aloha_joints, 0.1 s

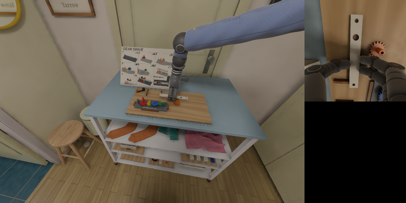R joints 116 18 -119 99 -62 22 -11, 773 3 26, -1 7 -100, -100 -3 1, 20, tips 0 -23 159, 15 19 160, -15 20 160. Torso joints 562. Base. Camera 140 13 526, 74 15 -66, 19 -98 0
[2.022, 0.312, -2.076, 1.729, -1.086, 0.382, -0.187, 0.13, 0.000, -0.023, 0.159, 0.015, 0.019, 0.160, -0.015, 0.020, 0.160, 0.562, 0.000, 0.000, 0.000]

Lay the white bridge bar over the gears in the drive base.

[2.032, 0.312, -2.075, 1.729, -1.088, 0.395, -0.218, 0.03, 0.000, -0.020, 0.157, 0.015, 0.015, 0.159, -0.015, 0.018, 0.159, 0.562, 0.000, 0.000, 0.000]
